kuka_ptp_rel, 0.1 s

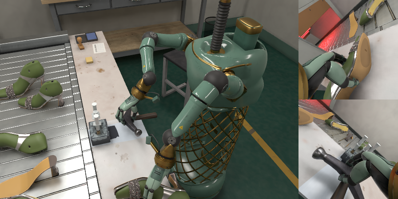R joints 111 -2 67 82 -110 -59 97, 472 82 58, 8 14 -99, 100 3 9, 24, tips 16 18 104, 20 54 105, 2 56 104. L joints 137 22 -13 88 -62 -19 72, 473 393 38, 0 0 -100, -72 -69 0, 46, tips 13 -11 104, 18 -69 105, 4 -70 105. Torso joints 571. Camera 608 736 773, -25 -70 -67, -94 33 0

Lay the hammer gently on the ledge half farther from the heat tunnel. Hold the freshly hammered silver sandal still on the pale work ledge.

R: PTP_REL {A1 0.55, A2 5.81, A3 -0.98, A4 3.11, A5 0.28, A6 4.22, A7 -5.61}
R: GRIP(9.5)
L: PTP_REL {A1 0.00, A2 0.05, A3 -0.01, A4 -0.01, A5 -0.01, A6 0.03, A7 -0.03}
L: GRIP(31.2)
